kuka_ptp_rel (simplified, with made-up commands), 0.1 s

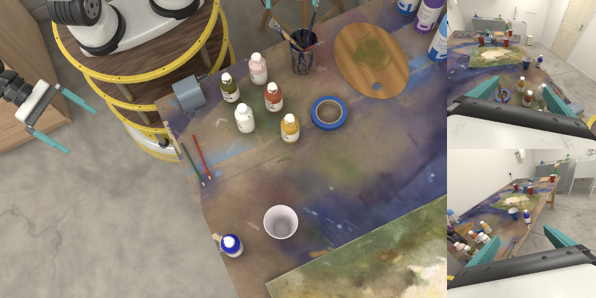R joints 36 -5 -5 132 68 57 55, 494 -255 381, 70 51 -50, 59 -81 1, 110. L joints 63 -2 -6 131 65 70 40, 404 390 359, 80 -36 -48, -46 -89 -9, 110. Camera 1140 37 1517, -36 2 -93, 40 91 -14

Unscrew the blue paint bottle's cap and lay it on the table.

R: PTP_REL {A1 -0.54, A2 0.15, A3 0.67, A4 -0.38, A5 -0.15, A6 -1.17, A7 0.79}
R: GRIP(91.0)
L: PTP_REL {A1 -1.36, A2 0.31, A3 1.13, A4 0.82, A5 1.89, A6 -1.77, A7 -0.09}
L: GRIP(102.0)
